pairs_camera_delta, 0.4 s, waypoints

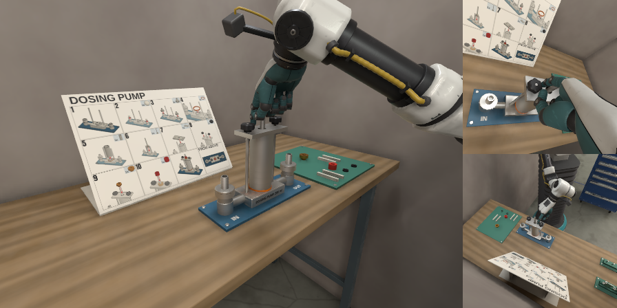R 75 -51 475, 1 96 28, -17 -28 95, 0, tips 32 78 95, 28 118 118, 5 40 64, -10 38 59, -22 37 54. Base. Camera 1133, -1 -95 -33

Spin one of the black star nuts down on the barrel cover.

position x=+11 y=-31 z=-19 rotation rx=+1.0 ry=-2.0 rz=-0.4 thumb thumb_x=+0 thumb_y=+0 thumb_z=+0 index index_x=+0 index_y=-7 index_z=+4 middle middle_x=+0 middle_y=+0 middle_z=+1 ring ring_x=+0 ring_y=+0 ring_z=+0 little little_x=+0 little_y=+0 little_z=+0 | base forward=+0 left=+0 turn_left=+0.0
